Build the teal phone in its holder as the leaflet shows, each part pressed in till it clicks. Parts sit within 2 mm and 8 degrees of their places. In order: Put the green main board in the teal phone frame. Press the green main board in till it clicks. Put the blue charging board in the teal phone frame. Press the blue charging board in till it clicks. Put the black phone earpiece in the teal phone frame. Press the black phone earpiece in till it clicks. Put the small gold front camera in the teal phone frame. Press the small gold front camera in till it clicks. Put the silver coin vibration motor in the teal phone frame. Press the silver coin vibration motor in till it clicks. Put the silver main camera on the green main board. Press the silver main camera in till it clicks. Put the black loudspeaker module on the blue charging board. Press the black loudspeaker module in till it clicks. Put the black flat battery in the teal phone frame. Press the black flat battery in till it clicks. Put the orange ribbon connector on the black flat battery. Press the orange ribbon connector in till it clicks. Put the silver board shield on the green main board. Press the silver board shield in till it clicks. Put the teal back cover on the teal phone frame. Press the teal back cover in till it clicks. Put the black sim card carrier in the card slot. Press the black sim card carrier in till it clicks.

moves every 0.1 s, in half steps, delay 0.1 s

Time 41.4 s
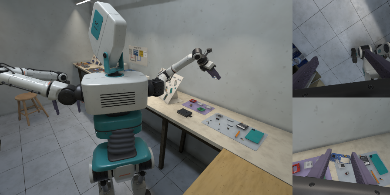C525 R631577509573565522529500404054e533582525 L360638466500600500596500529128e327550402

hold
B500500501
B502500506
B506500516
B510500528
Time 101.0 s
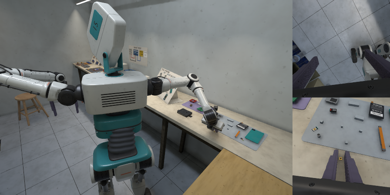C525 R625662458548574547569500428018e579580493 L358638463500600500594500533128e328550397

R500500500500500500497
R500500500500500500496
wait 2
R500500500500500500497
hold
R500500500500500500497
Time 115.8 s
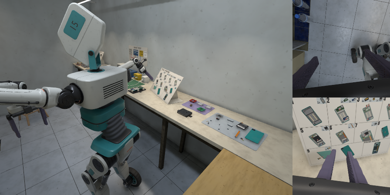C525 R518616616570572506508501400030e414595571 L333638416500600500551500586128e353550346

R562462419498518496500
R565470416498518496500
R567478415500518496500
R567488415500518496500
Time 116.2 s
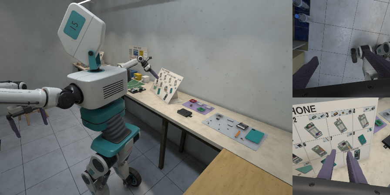C525 R532610598571570496494501400030e420592575 L333638416500600500551500586128e353550346

R566496413498518496500
R566500413498518496500
R566500413500518496500
R569500414500518496500
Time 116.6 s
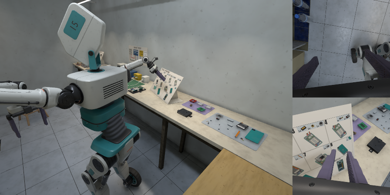C525 R547609578572568486481501402030e429591579 L333638416500600500551500586128e353550346

R567500415498518496500
R566502413498518496500e565500519
R566500413498518496500
R566500413497518495500
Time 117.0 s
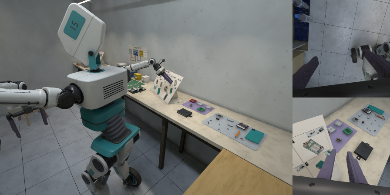C525 R562609558570567476467500406030e444589584 L333638416500600500551500586128e353550346

R566500413497518495500
R566500413500518496500
R565502416498518496500
R565506416498518496500
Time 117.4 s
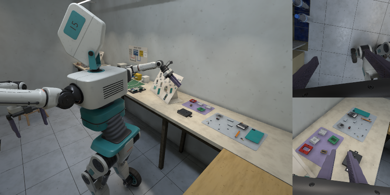C525 R576610539568564465454500411030e461586585 L333638416500600500551500586128e353550346

R565514416498518496500
R563524417498516496500
R560532418498516496500
R559540421498516496500
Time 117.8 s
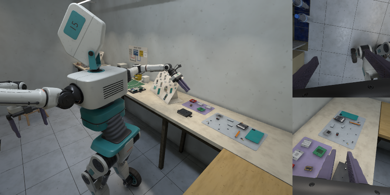C525 R590615520564563455443500418030e480583582 L333638416500600500551500586128e353550346

R559544426498516496500
R558550428498514496500
R556556429498514496500
R554558430498514496500
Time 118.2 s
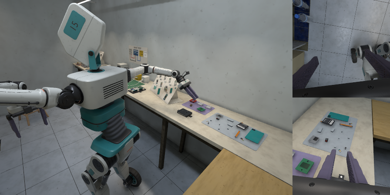C525 R603626502559561447433500426030e497580574 L333638416500600500551500586128e353550346

R553562433498514496500
R553564435498512496500
R552566438499512498500
R550570439499512498500
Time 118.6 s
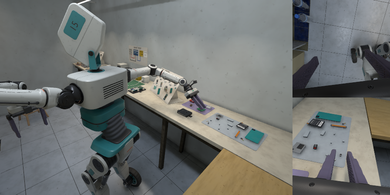C525 R615640487554559440425500434030e514581560 L333638416500600500551500586128e353550346

R545570443498512496500
R529560465
R514544488499502498500
R506522499
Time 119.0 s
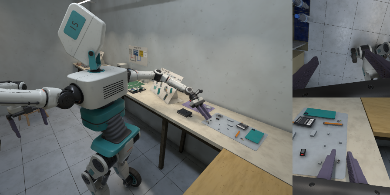C525 R621653478550558436421500438030e522589549 L333638416500600500551500586128e353550346

hold
hold
hold
R503506501500498500497
R506514499500498500496
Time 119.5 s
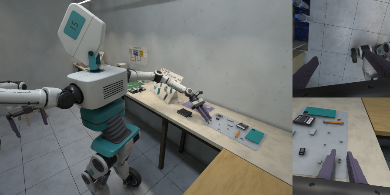C525 R622654478551557436422500438030e522590548 L333638416500600500551500586128e353550346

R506516499
R502516499
R500512500500500500497
R500508500
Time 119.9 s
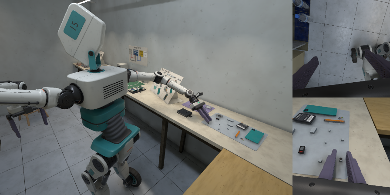C525 R622658478551557436422500438023e522592547 L333638416500600500551500586128e353550346

R500504500500500500497
R500502500
hold
R500500500500500500497
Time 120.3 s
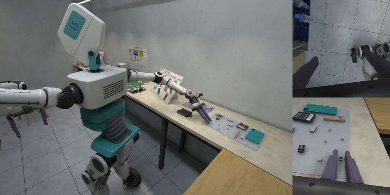C525 R622658478551557436422500438020e523593546 L333638416500600500551500586128e353550346

hold
R500500500500500500497
hold
R500500500500500500497
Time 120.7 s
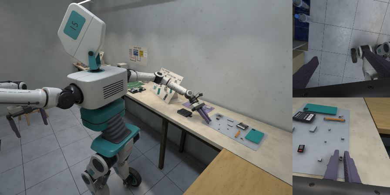C525 R623658478551557436422500438014e522593546 L333638416500600500551500586128e353550346

hold
R500500500500500500497
hold
R500500500500500500497
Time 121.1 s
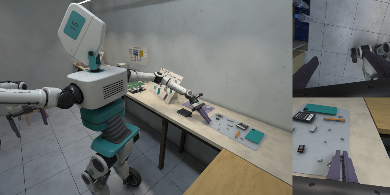C525 R623658478551557436422500438006e522593546 L333638416500600500551500586128e353550346

hold
hold
hold
R500492500
R499486503500500500540
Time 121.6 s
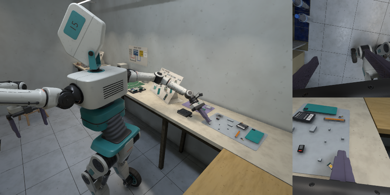C525 R623658478551557436422500438000e522592547 L333638416500600500551500586128e353550346

R492478511500500500540
R486474516500500500540
R486478516500500500538
R488486513
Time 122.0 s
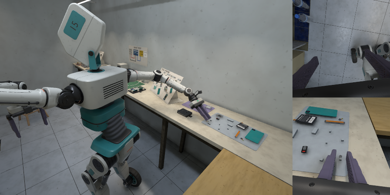C525 R620653481551557436422500437045e520589551 L333638416500600500551500586128e353550346

R495492507
hold
R500500500
hold
hold
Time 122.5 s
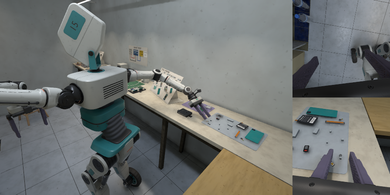C525 R619652482551557436422500437045e519588552 L333638416500600500551500586128e353550346

hold
R509510487493498495475
R519520475485496488500
R522526473484494486500
R520524477484494486500
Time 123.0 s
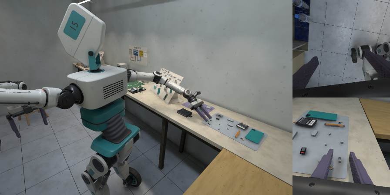C525 R623655478557548433424500436038e520596550 L333638416500600500551500586128e353550346

R512522487491496491500
R504518498
R500512500499498498500
R500510500
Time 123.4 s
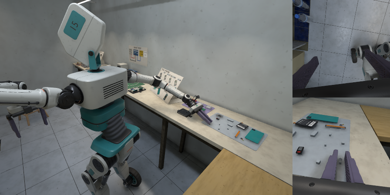C525 R624659476560542432425500434020e519602548 L333638416500600500551500586128e353550346

R500508500
R500504500
hold
R500502500
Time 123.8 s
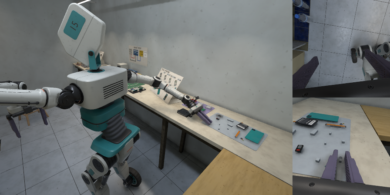C525 R624661476560542432425500434020e519603547 L333638416500600500551500586128e353550346

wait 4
R502500499500500500497
R502500499500500500496
hold
R500500500500500500497
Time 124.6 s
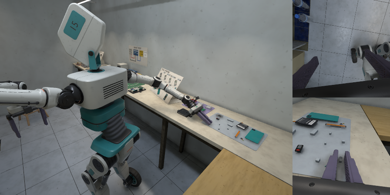C525 R624661476560542432425500434016e519603547 L333638416500600500551500586128e353550346

hold
R499500498500500500497
hold
R500500500500500500497
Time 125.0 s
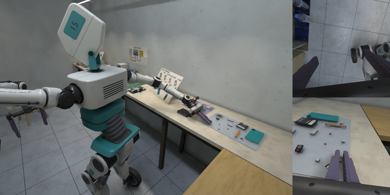C525 R624661476560542432425500434010e519603547 L333638416500600500551500586128e353550346

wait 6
R499502498
hold
hold
R499496498
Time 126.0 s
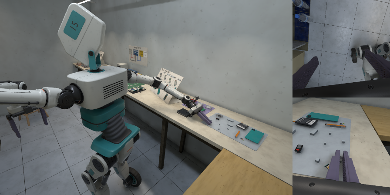C525 R624661476560542432425500434009e519603547 L333638416500600500551500586128e353550346

R498484501
R485452510501498502500
R469428522504496504500
R452440533507494505500
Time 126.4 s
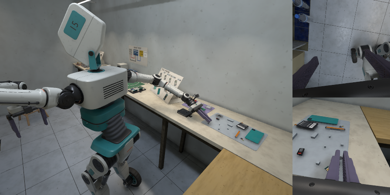C525 R621652478561544434426500433009e517594554 L333638416500600500551500586128e353550346

R442462540508492507500
R442472540506492508500
R450476534505492509500
R454482530504494507500
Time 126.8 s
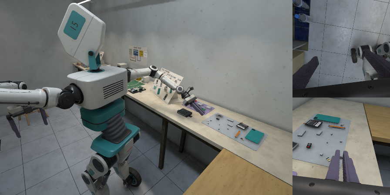C525 R608645487562551441431500428009e509580565 L333638416500600500551500586128e353550346

R456484529505494506500
R446482539507492510500
R430474553509490513500
R422476564512486514500e415522550
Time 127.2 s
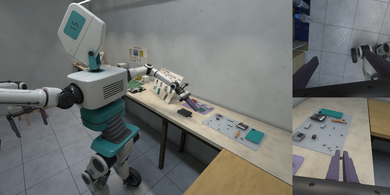C525 R596640496562558447436499424009e495582575 L333638416500600500551500586128e353550346

R421480569513486516500
R421488574514486520500
R422492575515486521500
R421498578514486524500
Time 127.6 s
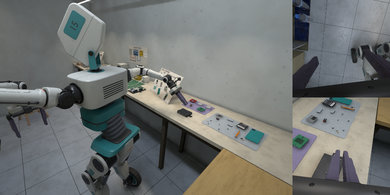C525 R578637512559571461445500416009e478586582 L333638416500600500551500586128e353550346

R419502579515488526500
R419502579515488526500
R420504581514486527500
R420504581514486527500
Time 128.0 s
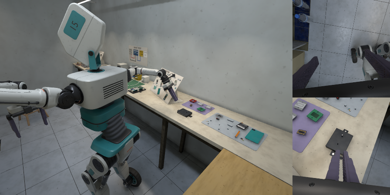C525 R560637530548584475454500411009e464588585 L333638416500600500551500586128e353550346

R420504581512486528500e452504502
R420504581512486528500
R421504583513488529500
R419508583511488530500
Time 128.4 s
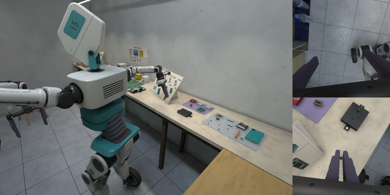C525 R542638548532594488464500407009e453588585 L333638416500600500551500586128e352549346

R421510583508486529500
R423514583509486531500
R426518584510486533500
R429526585508486534500e487482500
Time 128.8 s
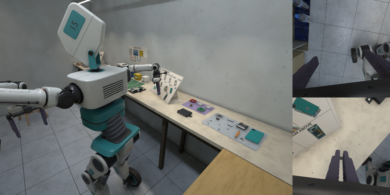C525 R525641567511599497475500403009e445583585 L333638416500600500551500586128e352550346

R433532585508488534500e498482501
R436536586508488534500e507482501
R439538584506488535500
R441544583505488533500
